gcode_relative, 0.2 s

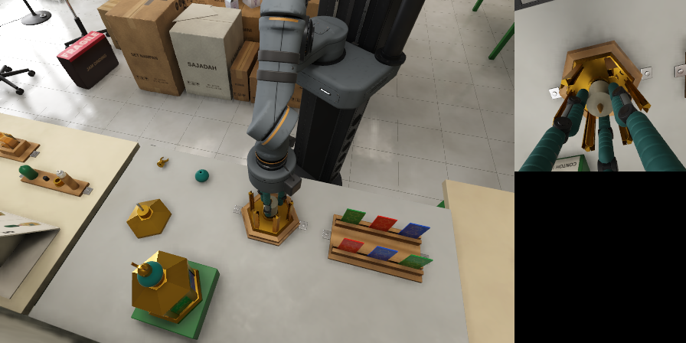R 496 218 86, -1 1 -100, -87 49 1, 36. Base. Camera 737 443 718, -37 -42 -83, -73 69 -2

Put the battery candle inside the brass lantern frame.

G91 G1 X0.1 Y-0.1 Z-6.3 A0.0 B0.0 C0.0 S29.8
